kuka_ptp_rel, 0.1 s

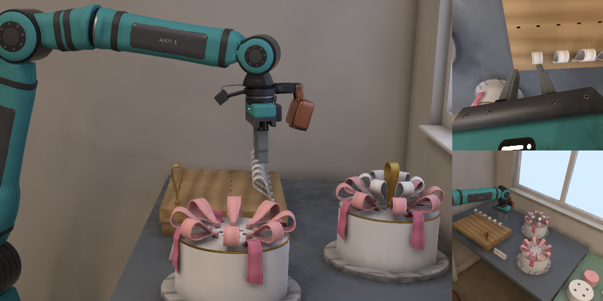R joints 31 7 90 1 80 -22, 646 -350 179, 5 -1 -100, 17 99 -1, 33. Base. Camera 39 -1865 521, 32 93 -20, 95 -32 3

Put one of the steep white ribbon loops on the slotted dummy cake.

PTP_REL {A1 -0.16, A2 -0.06, A3 0.56, A4 0.17, A5 -0.64, A6 1.75}
